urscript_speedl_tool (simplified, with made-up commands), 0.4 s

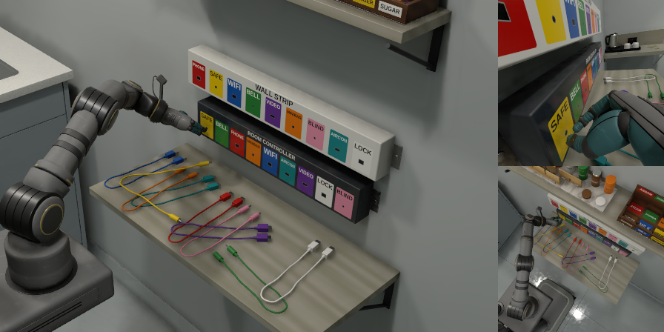R -97 997 1686, 61 61 51, 64 2 -77, 0, tips 13 31 103, 14 49 104, 6 36 58. Base. Camera 1139, 2 55 83, 100 -3 0

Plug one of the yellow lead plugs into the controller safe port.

speedl(in_tool([-0.015, 0.004, -0.012, 0.04, 0.43, -0.03]), a=5)
rq_move(217)
set_thumb([0.000, -0.005, 0.000])
set_index([-0.001, 0.004, 0.002])
set_middle([-0.002, -0.002, 0.002])
set_base([0.000, 0.000, 0.000])
